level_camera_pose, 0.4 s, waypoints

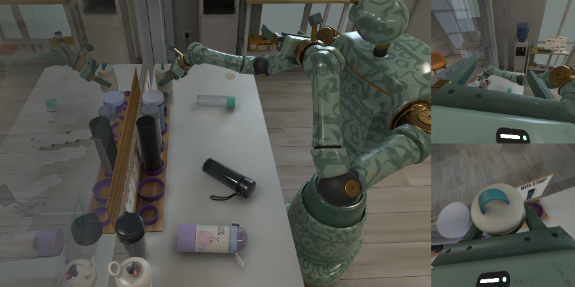R -219 862 1281, -75 65 7, 9 0 100, 75. L 199 442 896, -32 7 94, 91 28 29, 110. Base. Camera 1074, 1 70 71, 100 -2 0
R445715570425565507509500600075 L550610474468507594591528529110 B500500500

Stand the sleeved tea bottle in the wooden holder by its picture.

R442720570424565507510501599065
